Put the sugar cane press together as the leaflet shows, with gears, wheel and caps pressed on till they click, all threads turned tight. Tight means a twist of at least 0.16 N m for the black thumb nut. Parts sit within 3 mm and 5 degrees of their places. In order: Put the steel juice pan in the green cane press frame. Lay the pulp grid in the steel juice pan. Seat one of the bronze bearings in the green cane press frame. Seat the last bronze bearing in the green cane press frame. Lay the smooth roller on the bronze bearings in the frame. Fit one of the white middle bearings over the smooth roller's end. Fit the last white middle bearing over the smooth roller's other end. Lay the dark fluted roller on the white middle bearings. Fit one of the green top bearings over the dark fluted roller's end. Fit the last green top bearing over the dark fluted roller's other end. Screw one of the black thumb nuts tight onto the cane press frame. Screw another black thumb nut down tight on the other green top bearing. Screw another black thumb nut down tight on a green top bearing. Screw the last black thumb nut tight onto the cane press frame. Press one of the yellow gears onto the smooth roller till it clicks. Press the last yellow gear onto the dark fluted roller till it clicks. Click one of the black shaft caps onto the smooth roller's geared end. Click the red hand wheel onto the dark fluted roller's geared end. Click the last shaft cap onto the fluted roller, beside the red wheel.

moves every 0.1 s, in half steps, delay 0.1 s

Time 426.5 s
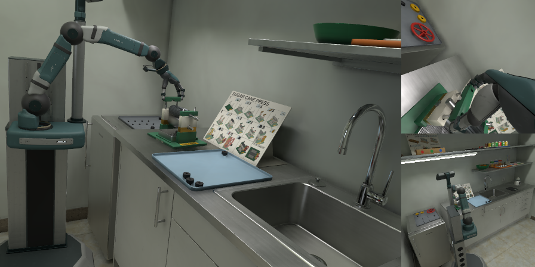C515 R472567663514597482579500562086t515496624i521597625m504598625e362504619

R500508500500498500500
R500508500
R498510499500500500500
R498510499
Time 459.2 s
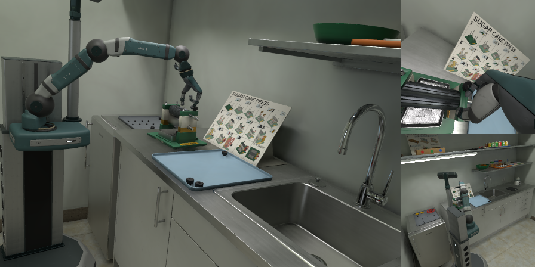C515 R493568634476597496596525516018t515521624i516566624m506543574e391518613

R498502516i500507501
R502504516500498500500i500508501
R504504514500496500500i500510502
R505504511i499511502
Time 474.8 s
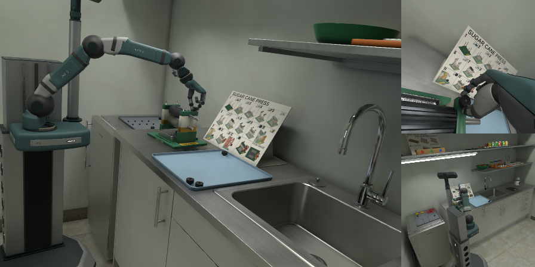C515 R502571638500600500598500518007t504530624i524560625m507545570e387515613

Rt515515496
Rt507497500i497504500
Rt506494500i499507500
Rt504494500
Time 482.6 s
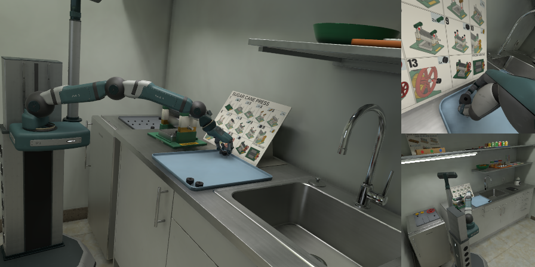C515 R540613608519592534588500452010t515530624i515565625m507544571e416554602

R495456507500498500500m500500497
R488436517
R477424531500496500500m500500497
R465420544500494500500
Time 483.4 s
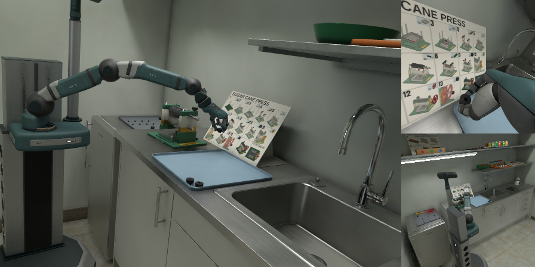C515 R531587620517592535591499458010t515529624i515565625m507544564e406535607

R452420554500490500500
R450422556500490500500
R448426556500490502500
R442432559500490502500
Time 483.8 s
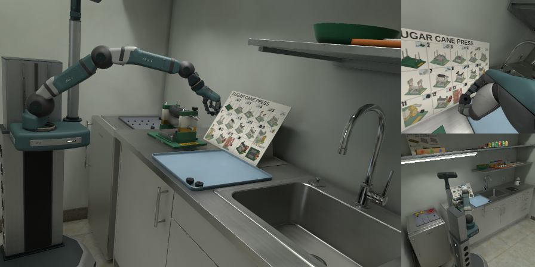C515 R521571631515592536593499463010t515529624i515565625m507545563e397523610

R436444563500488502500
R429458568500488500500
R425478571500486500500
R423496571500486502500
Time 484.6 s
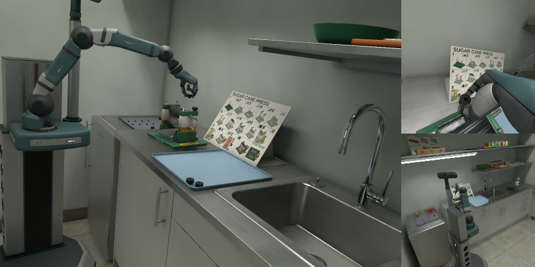C515 R491560658508592538598500481010t515529624i515565625m507545563e373506615

R450518536500492502500
R461514528500494502500
R476508519
R489504509500498500500
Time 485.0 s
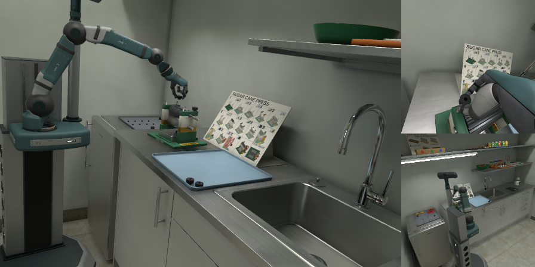C515 R480565666505592539599500487010t515529624i515565625m507545563e366503615

hold
hold
hold
hold
R500504500
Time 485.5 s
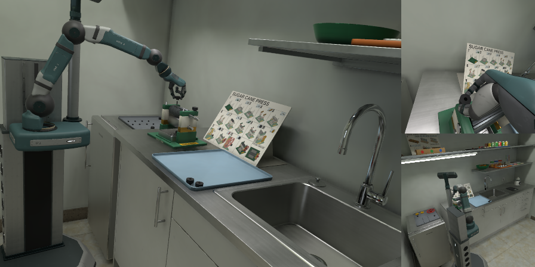C515 R478565667505592539599500488010t515529624i515565625m507545563e365503616

R500508500
R500510500
R500508500
R500506500
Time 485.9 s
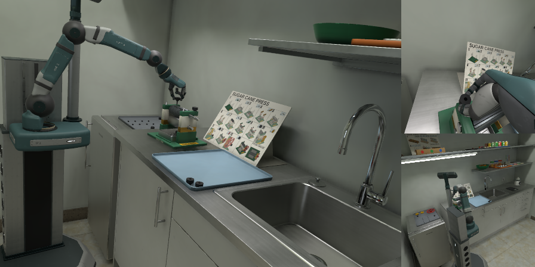C515 R478567667505592539599500488010t515529624i515565625m507545563e366503616

hold
hold
hold
hold
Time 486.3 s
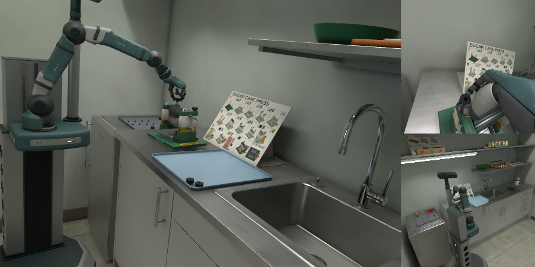C515 R478567667505592539599500488010t515529624i515565625m507545563e366503616

R500500500
R500504500
R498510500
R498512500
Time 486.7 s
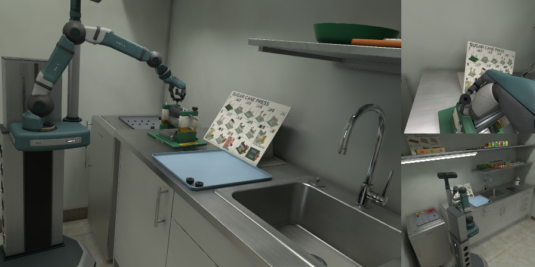C515 R478568667505592539599500488010t515529624i515565625m507545563e366503616

R500510500
R500510500
R500508500502502500500
hold
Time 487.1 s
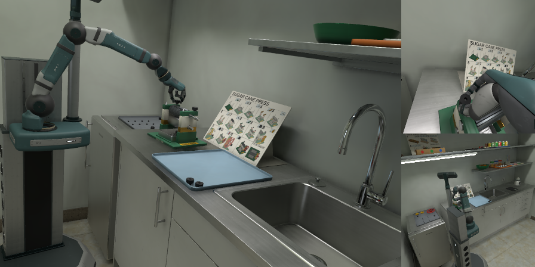C515 R478570667505592539599500488010t514529624i515565625m507545563e366503616

R500500500500500500500
hold
hold
R500500500492494503500t501507498i501493498
R500498502487486505500t499500500i500499500
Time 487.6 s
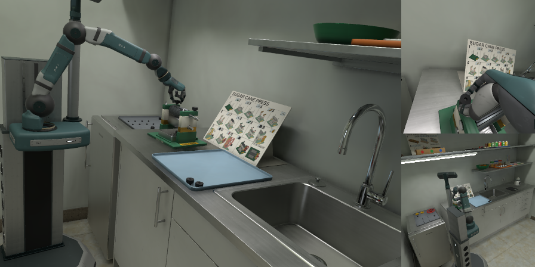C515 R478570667505592539599500488010t514530624i515565625m507545563e366503616

R498498502483484506500t500498500i500502500
R498496502483482506500t500496500i500504500
R498496502483482508500t500493500i500506500m500499503
R498496502485484508500i500506500m500499507
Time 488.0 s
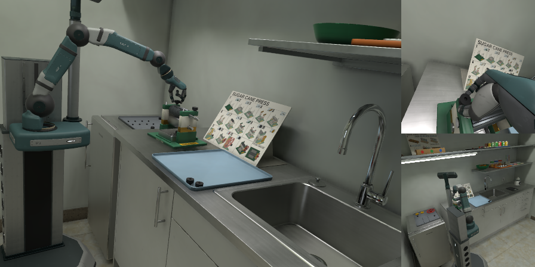C515 R478570667496596527600504501015t515527624i515569625m507545563e369504617

R498496502485482506500i500504500m500498507
R498496502485482506500i500501500m499500506
R500496502485482508500m499500505
R500496502485482508500
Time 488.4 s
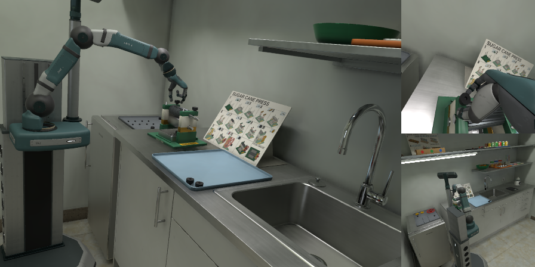C515 R477569667489598515599510513022t514521624i515574625m506543571e373506619

R498498502485480508500
R498498502487480507500
R498498502487482507500m500500501
R498498502487480507500
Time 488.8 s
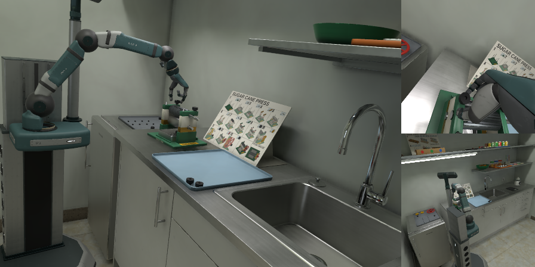C515 R477569666482598502595517525022t514521624i515574625m506543573e377509621

R496496502487480507500i500498500
R496498502489482507500
R496498502492488505500i501496500
hold
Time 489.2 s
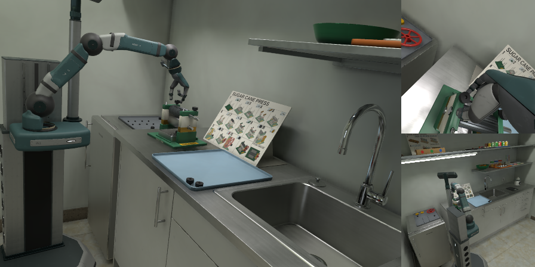C515 R477568666477597491590525536023t514521624i514576626m506543574e382513623

Ri501494499
hold
Ri501493499
R497500494500502500500i501493499
R499500490i501492499
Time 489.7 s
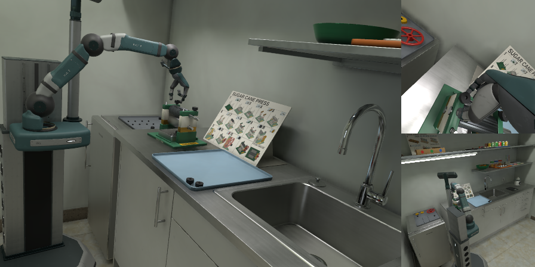C515 R477568666477597490589525537023t514521624i515576625m506543574e382513623

R498500486500504500500
R496500484i500491499
R492498485
R491500487500502500500i501491499
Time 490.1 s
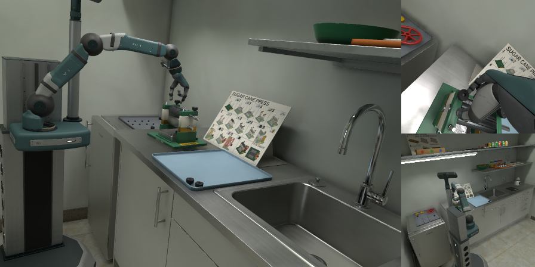C515 R477568664477597491590525536023t514521624i515575625m506543574e382513623

R489500489i501490499
R487498491
R487498493i501490499
R486500498i502490499
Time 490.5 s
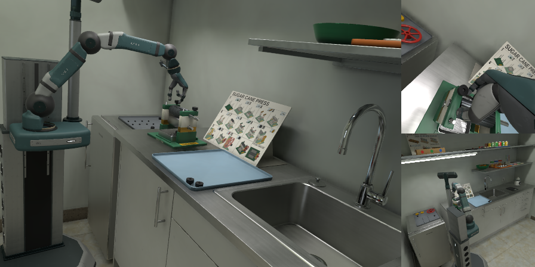C515 R475568662477597491590525535022t514521624i514574625m506543574e380511621

R484500500
R482498502
R482498504
R483500508500498500500t501499500
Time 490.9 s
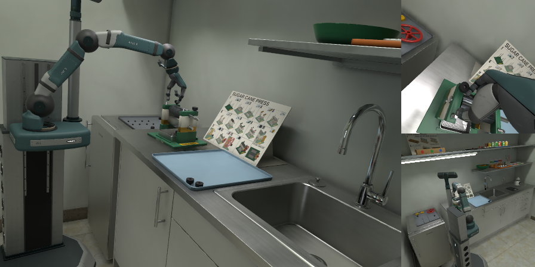C515 R473568661477597491590525534021t514521624i514572625m506543574e378509620

R483500514
R486500516500496500500i502498500
R490500515i501503500
R493502513i501506501
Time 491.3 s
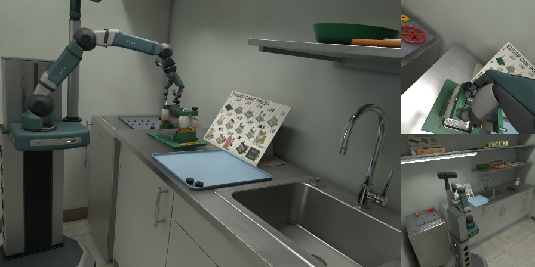C515 R470568662477597491590525536018t515520624i516563624m506543574e376508620

R495502513500498500500i500508501
R497502512i500510502
R500504514500498500500i499511502
R503504514500498500500i499512502
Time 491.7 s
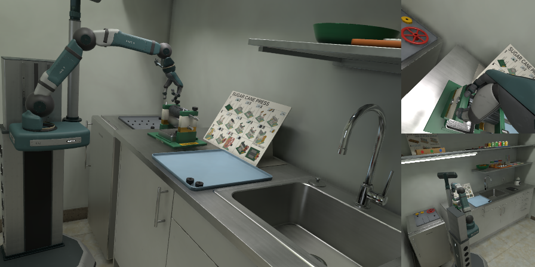C515 R469568664477597491589525537019t515520624i517565624m506543574e375508621

R505504513i499513501
R509504511i498514501
R511506511500500500500i498515501
R515506508i497516501
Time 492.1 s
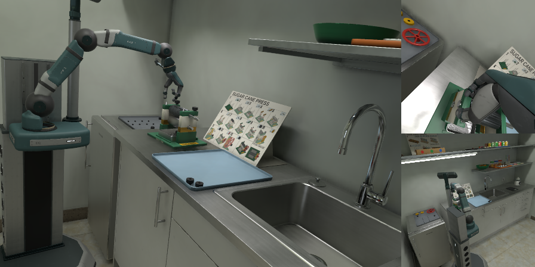C515 R470568667477597490589525538020t515520624i517567624m506543574e376509622

R517506504500500500500i497517501
R516504500
R514500498i497509500
R514500497i498503500
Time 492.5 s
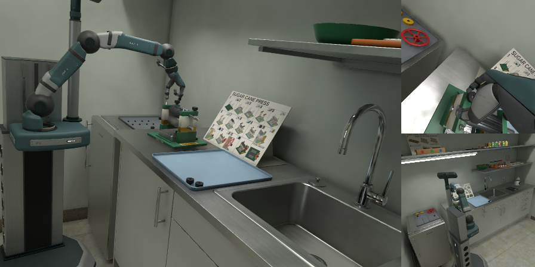C515 R472568669477597490589525539027t515520624i515582626m506543574e378511623

R513502495500502500500i498499500
R511500495500502500500i501493500
R510498495500502500500i502491500
R510500495i502491500
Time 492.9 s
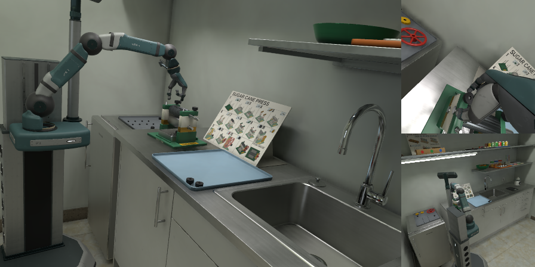C515 R475569668477597490589525538027t515520624i514581626m506543574e381512624

R509500493500502500500i501492499
R507500489i500493499
R502498486500504500500i500494499
R502498482
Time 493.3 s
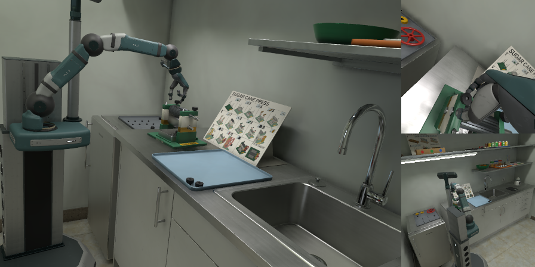C515 R477569667477597490589525537024t515520624i516575625m506543574e382513624

R500498482i500494499
R496498484500502500500i500493499
R492498485i500492499
R491500487500502500500
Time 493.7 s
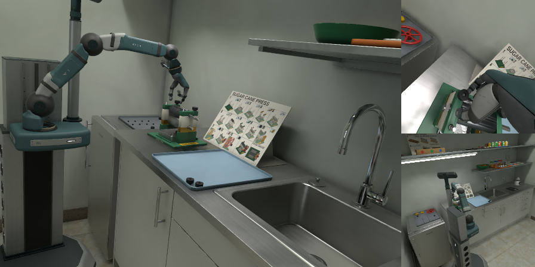C515 R477569664477597491590525536024t515520624i515576625m506543574e382513623

R489500489
R487498491i501491499
R485498494i501491499
R486500498
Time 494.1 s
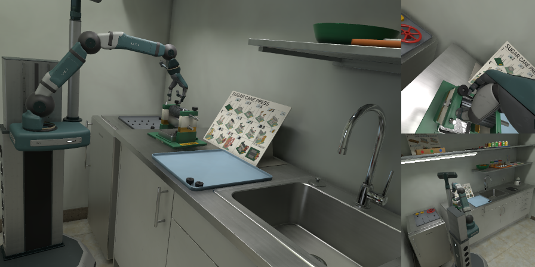C515 R475569662477597491590525535024t515520624i514575625m506543574e380511621

R484500500i502491499
R484498502
R482498504
R483500508500498500500
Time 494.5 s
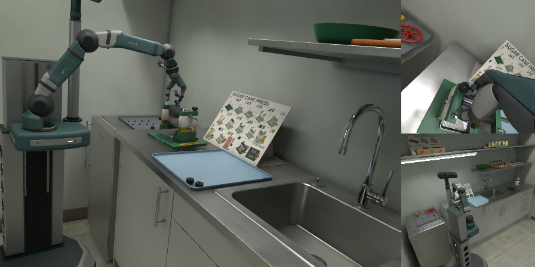C515 R473569661476597491590525535021t515520624i515569625m506543574e378509620

R485502510i501498500
R487500511500496500500i501501501
R489500513i501504501
R492502515i500506501
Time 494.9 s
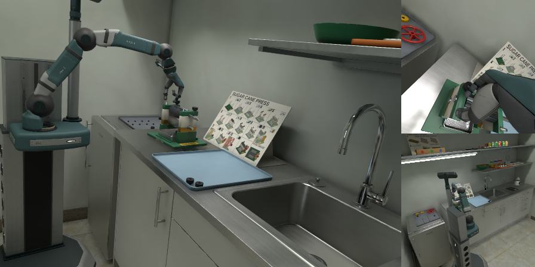C515 R470568662477597491590525536019t515520624i516566625m506543574e376508620

R496504515500498500500i500507501
R498504514500496500500i499509501
R500504514i499510501
R504504514i499511501
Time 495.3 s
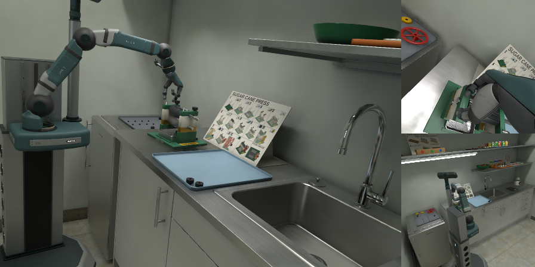C515 R469568665478597491589524537019t515520624i516566625m506543574e375508621

R505504513498498502500i499512501
R507504511i499513501
R511504511500498500500i498514501
R513504509i498515501
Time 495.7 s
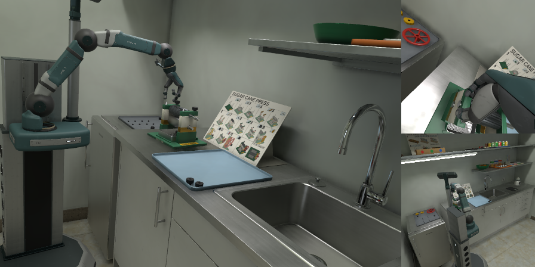C515 R470568667477597490589525539020t515520624i517568625m506543574e376509622

R515504504i497515501
R516504500
R516500498
R514500497500502500500i498503500
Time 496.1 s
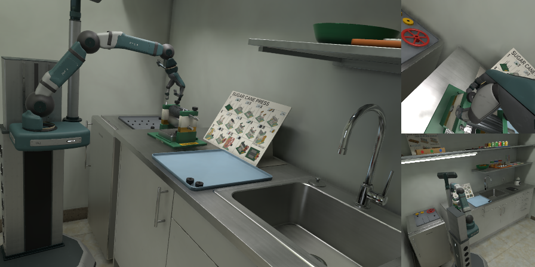C515 R472569669477597490589525539027t515520624i515581626m506543574e378511623

R511500495i499499500
R511500495500502500500i500496500
R511500495i501492500
R510500495500502500500i501492500
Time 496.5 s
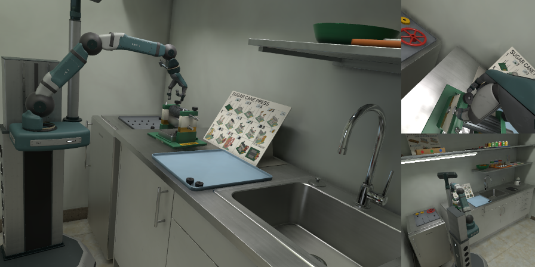C515 R475569668477597490589525538027t515520624i514580626m506543574e381512624

R507500491
R505500489500502500500i501495499
R502500486i501495499
R502500484500504500500i500494499
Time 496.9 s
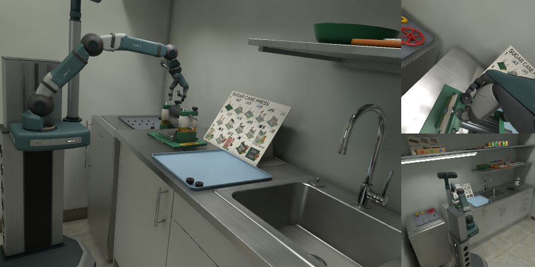C515 R477569667477597490589525537024t515520624i515576626m506543574e382513624

R500498482
R496498484i500493499
R492500485500502500500i500493499
R491500487i500492499
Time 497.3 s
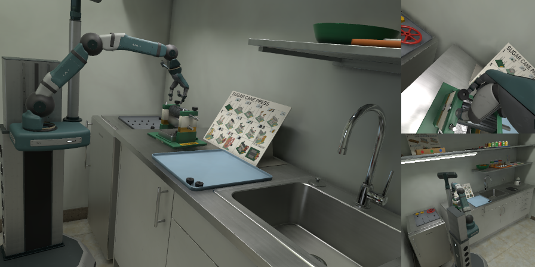C515 R477569664477597491590525535024t515520624i515576625m506543574e382512622

R489498489
R487498491i501491499
R485500496
R486500498
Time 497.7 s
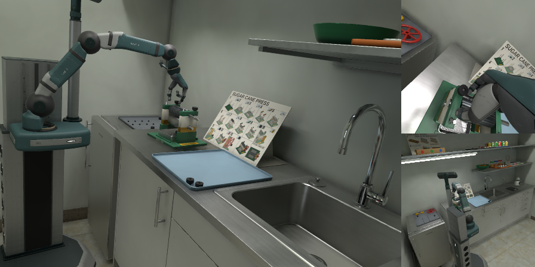C515 R475569662477597491590525535024t515520624i514575625m506543574e380511621

R484498500i502491499
R482498502
R483500506500498500500
R485500508i501497500
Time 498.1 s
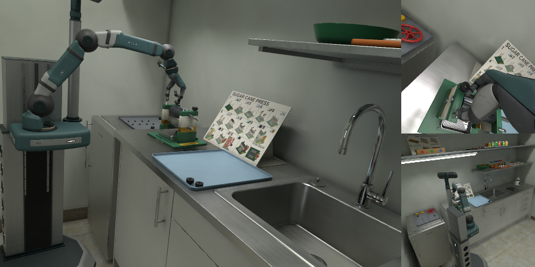C515 R473569661477597491591525534021t515520624i515569625m506543574e377509620

R487500509
R487500513500496500500i501501500
R489502513i501503501
R493502511i500505501
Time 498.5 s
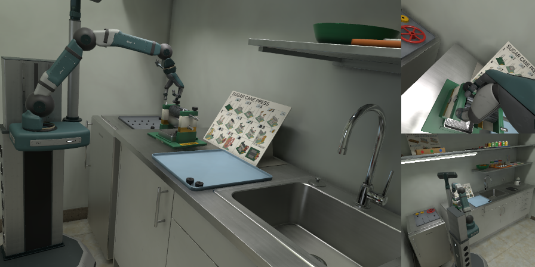C515 R470569662477597491590524536019t515520624i516565624m506543574e375508620

Ri500507501
Ri499508501
Ri499509501
Ri499510501
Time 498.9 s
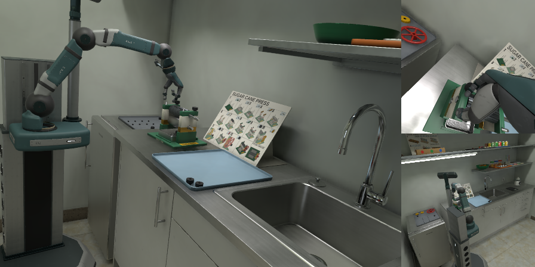C515 R470568663477597491590524536020t515520624i516567625m506543574e375508620

R501504506498498502500i499511501
R501504510i499512501
R502506514500496500500i499513501
R502506516i499514501
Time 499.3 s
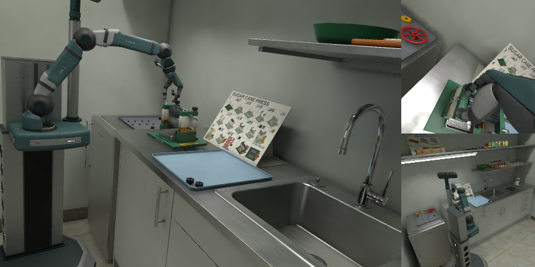C515 R469568664477597491590525537020t515520624i516567624m506543574e375508621

R506506515i499516501
R507508513500498502500i499516501
R509506513i498517501
R513506511i498518501
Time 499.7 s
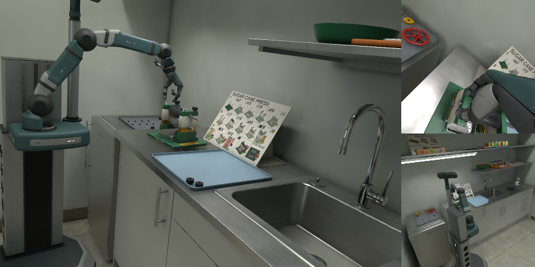C515 R469568667477597490589525539021t515520624i516569624m506543574e376509622

R515506506i497517501
R514504502
R514500498500500500500
R514500498i498500500
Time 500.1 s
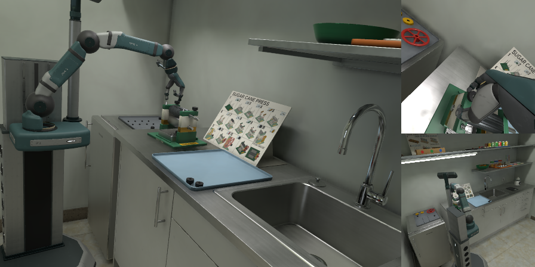C515 R472569669477597490589525539029t515520624i515585626m506543574e378510623

R512500499i499496500
R510500499i501489500
R510500497500502500500i502489500
R510500497
